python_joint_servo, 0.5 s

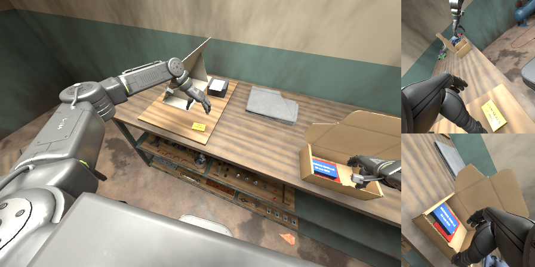R joints 79 97 -93 131 42 -63 48, 407 -436 953, -3 -29 -96, 99 -12 0, 66, tips 12 0 104, 17 79 105, 3 79 105, -11 79 103, -23 80 90. L joints 81 39 -85 72 117 -69 -65, 573 149 954, 0 0 -100, 1 100 0, 81, tips 12 11 103, 18 -89 104, 3 -90 105, -11 -90 102, -24 -88 85. Torso joints 726. Base. Head 15 53. Camera 125 18 1388, 59 15 -80, 25 -97 0
right.servo_j([1.379, 1.701, -1.617, 2.278, 0.736, -1.104, 0.843])
right.gripper.move(0.066)
right.move_thumb(0.012, 0.000, 0.104)
right.move_index(0.017, 0.079, 0.105)
right.move_middle(0.003, 0.079, 0.105)
right.move_ring(-0.011, 0.079, 0.103)
right.move_little(-0.023, 0.080, 0.090)
left.servo_j([1.414, 0.679, -1.479, 1.253, 2.036, -1.204, -1.131])
left.gripper.move(0.081)
left.move_thumb(0.012, 0.011, 0.103)
left.move_index(0.018, -0.089, 0.104)
left.move_middle(0.003, -0.090, 0.105)
left.move_ring(-0.011, -0.090, 0.102)
left.move_little(-0.024, -0.088, 0.085)
torso.move(0.726)
base.move(0.000, 0.000, 0.000)
head.move(0.254, 0.919)

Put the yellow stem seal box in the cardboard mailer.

right.servo_j([1.379, 1.703, -1.616, 2.278, 0.742, -1.105, 0.839])
right.move_thumb(0.013, 0.000, 0.104)
right.move_index(0.017, 0.078, 0.105)
right.move_little(-0.024, 0.079, 0.090)
left.servo_j([1.408, 0.650, -1.479, 1.211, 2.034, -1.216, -1.165])
left.gripper.move(0.080)
left.move_thumb(0.012, 0.011, 0.104)
left.move_index(0.017, -0.090, 0.105)
left.move_little(-0.023, -0.088, 0.085)
